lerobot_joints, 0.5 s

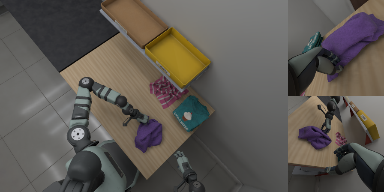R joints 93 74 117 125 70 -23 -89, 398 -206 1001, 3 8 -100, 45 89 9, 50, tips 13 8 105, 18 71 105, 3 71 105, -10 71 102. L joints 78 57 95 129 50 16 -78, 403 98 838, -2 -8 -100, -61 79 -5, 11, tips 13 -27 104, 17 -51 105, 3 -51 105, -10 -51 102. Torso joints 669. Base. Camera 242 -19 1963, 24 22 -95, 78 -62 6
{"right_j1.pos": 93.2, "right_j2.pos": 73.5, "right_j3.pos": 117.1, "right_j4.pos": 125.2, "right_j5.pos": 70.4, "right_j6.pos": -23.2, "right_j7.pos": -88.6, "right_grip.pos": 62, "right_thumb_x.pos": 12.7, "right_thumb_y.pos": 8.3, "right_thumb_z.pos": 105.0, "right_index_x.pos": 17.6, "right_index_y.pos": 70.5, "right_index_z.pos": 105.4, "right_middle_x.pos": 3.1, "right_middle_y.pos": 70.8, "right_middle_z.pos": 105.3, "right_ring_x.pos": -10.2, "right_ring_y.pos": 71.4, "right_ring_z.pos": 102.3, "left_j1.pos": 78.3, "left_j2.pos": 57.1, "left_j3.pos": 94.9, "left_j4.pos": 129.1, "left_j5.pos": 49.8, "left_j6.pos": 15.8, "left_j7.pos": -78.3, "left_grip.pos": 14, "left_thumb_x.pos": 13.2, "left_thumb_y.pos": -27.3, "left_thumb_z.pos": 104.4, "left_index_x.pos": 17.3, "left_index_y.pos": -50.8, "left_index_z.pos": 105.5, "left_middle_x.pos": 3.3, "left_middle_y.pos": -50.7, "left_middle_z.pos": 105.3, "left_ring_x.pos": -10.4, "left_ring_y.pos": -50.7, "left_ring_z.pos": 102.3, "t1.pos": 669.0, "forward.pos": 0.0, "left.pos": 0.0, "turn_left.pos": 0.0}

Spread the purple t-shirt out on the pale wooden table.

{"right_j1.pos": 93.2, "right_j2.pos": 73.5, "right_j3.pos": 117.1, "right_j4.pos": 125.2, "right_j5.pos": 70.4, "right_j6.pos": -23.2, "right_j7.pos": -88.6, "right_grip.pos": 63, "right_thumb_x.pos": 12.8, "right_thumb_y.pos": 8.1, "right_thumb_z.pos": 105.0, "right_index_x.pos": 17.8, "right_index_y.pos": 70.6, "right_index_z.pos": 105.4, "right_middle_x.pos": 3.0, "right_middle_y.pos": 71.2, "right_middle_z.pos": 105.3, "right_ring_x.pos": -10.3, "right_ring_y.pos": 71.9, "right_ring_z.pos": 102.3, "left_j1.pos": 78.2, "left_j2.pos": 56.3, "left_j3.pos": 94.7, "left_j4.pos": 128.5, "left_j5.pos": 49.6, "left_j6.pos": 16.1, "left_j7.pos": -78.3, "left_grip.pos": 0, "left_thumb_x.pos": 12.6, "left_thumb_y.pos": -34.9, "left_thumb_z.pos": 104.6, "left_index_x.pos": 17.4, "left_index_y.pos": -40.8, "left_index_z.pos": 105.5, "left_middle_x.pos": 3.3, "left_middle_y.pos": -41.7, "left_middle_z.pos": 105.5, "left_ring_x.pos": -10.4, "left_ring_y.pos": -41.9, "left_ring_z.pos": 102.3, "t1.pos": 668.9, "forward.pos": -0.2, "left.pos": 0.2, "turn_left.pos": 0.0}
